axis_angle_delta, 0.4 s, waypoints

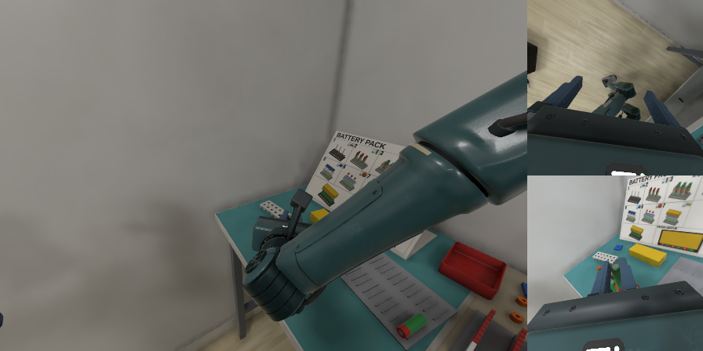R 483 49 179, 97 0 -25, 0 -100 -1, 17. L 141 469 141, 0 0 -100, 87 -50 0, 110. Base. Head 14 25. Camera 119 22 446, 88 22 -42, 24 -97 0

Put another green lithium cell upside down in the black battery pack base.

right position: 1.2 0.1 -1.0; rotation: 0.00 -1.00 0.01 7.4; gripper: 0.9
left position: -0.1 0.0 -0.1
base: 0.0 0.0 0.0
